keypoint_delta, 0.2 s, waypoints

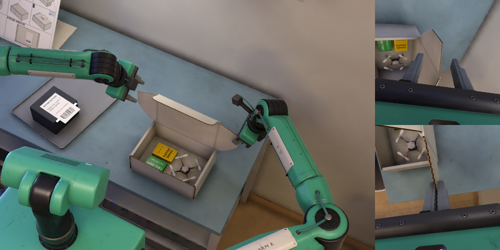R 260 1347 899, -31 94 15, 43 -1 90, 2. L -59 1287 1027, 42 85 31, 34 -47 82, 50. Base. Camera 2356, 6 82 57, 100 -8 0

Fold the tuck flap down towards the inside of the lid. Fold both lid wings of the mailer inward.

R500500500502500504498500496 L493505544505525451498497441 B500500500
